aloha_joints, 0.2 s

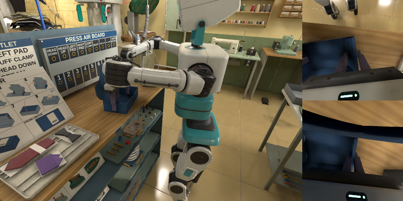R joints 98 32 -101 98 -84 82 -114, 468 -131 26, 0 0 -100, -3 -100 0, 9. L joints 101 25 -105 93 -79 78 -116, 473 87 33, -1 -2 -100, 2 100 -2, 37. Torso joints 396. Base. Camera 142 832 525, 14 -86 -49, -98 -18 3
[1.769, 0.437, -1.832, 1.621, -1.381, 1.369, -2.023, 0.29, 1.711, 0.563, -1.771, 1.702, -1.470, 1.430, -1.994, 0.07, 0.396, 0.000, 0.000, 0.000]

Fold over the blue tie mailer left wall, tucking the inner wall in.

[1.766, 0.422, -1.844, 1.618, -1.398, 1.372, -2.012, 0.29, 1.711, 0.562, -1.772, 1.702, -1.470, 1.432, -1.993, 0.00, 0.396, 0.000, 0.000, 0.000]
